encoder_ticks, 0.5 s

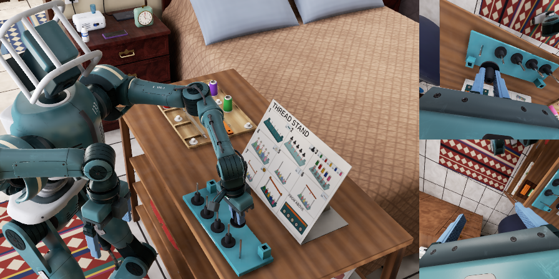R joints -21 137 34 99 -47 87 -149, 415 -290 369, 0 0 -100, 0 100 0, 110. L joints 97 8 -103 60 94 -87 112, 576 67 164, 7 15 -99, -87 49 2, 19. Torso joints 372. Base. Camera 953 -899 1220, -35 72 -60, 90 43 0
1812,3609,2430,3178,1517,3035,351,110,3154,2141,873,2734,3115,1054,3323,19,372,0,0,2048

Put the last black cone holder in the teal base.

1812,3609,2430,3179,1518,3035,350,110,3110,2056,875,2594,3096,1069,3275,0,372,0,0,2048
